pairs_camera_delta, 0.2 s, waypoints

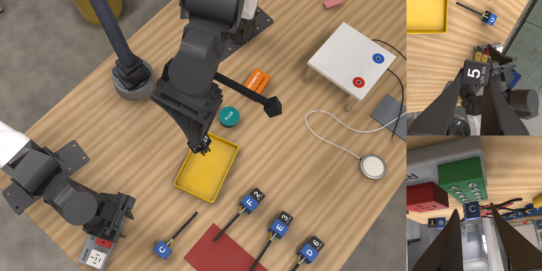R -166 192 874, 67 50 55, 35 -87 35, 38. L -6 4 714, -29 69 66, -39 55 -74, 27. Camera 1724, 1 -36 -93

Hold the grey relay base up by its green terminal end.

R: position x=+0 y=+0 z=+0 rotation rx=+0.0 ry=-0.1 rz=-0.3 | L: position x=+0 y=+0 z=+0 rotation rx=+0.0 ry=-0.1 rz=-0.1 grip=-10
